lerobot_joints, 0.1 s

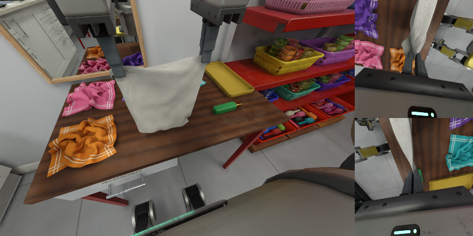R joints 122 45 -89 108 -63 104 -25, 373 -171 979, 4 0 -100, 100 2 4, 2. L joints 119 19 -85 96 117 -100 -7, 367 23 980, 4 0 -100, -100 -2 -4, 8. Torso joints 231. Base. Head -17 50. Camera 114 -23 1100, 61 -19 -77, -30 -96 0
{"right_j1.pos": 121.6, "right_j2.pos": 44.9, "right_j3.pos": -88.6, "right_j4.pos": 107.7, "right_j5.pos": -62.8, "right_j6.pos": 104.2, "right_j7.pos": -24.9, "right_grip.pos": 2, "left_j1.pos": 119.1, "left_j2.pos": 18.8, "left_j3.pos": -84.9, "left_j4.pos": 96.3, "left_j5.pos": 117.3, "left_j6.pos": -100.1, "left_j7.pos": -7.4, "left_grip.pos": 7, "t1.pos": 231.2, "forward.pos": 0.0, "left.pos": 0.0, "turn_left.pos": 0.0, "pan.pos": -17.2, "tilt.pos": 50.2}

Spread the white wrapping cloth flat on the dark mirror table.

{"right_j1.pos": 120.6, "right_j2.pos": 42.7, "right_j3.pos": -89.2, "right_j4.pos": 101.4, "right_j5.pos": -67.6, "right_j6.pos": 103.4, "right_j7.pos": -29.9, "right_grip.pos": 0, "left_j1.pos": 119.4, "left_j2.pos": 17.7, "left_j3.pos": -87.3, "left_j4.pos": 90.4, "left_j5.pos": 113.5, "left_j6.pos": -99.7, "left_j7.pos": -13.4, "left_grip.pos": 6, "t1.pos": 230.7, "forward.pos": 0.0, "left.pos": 0.0, "turn_left.pos": 0.0, "pan.pos": -17.2, "tilt.pos": 50.2}
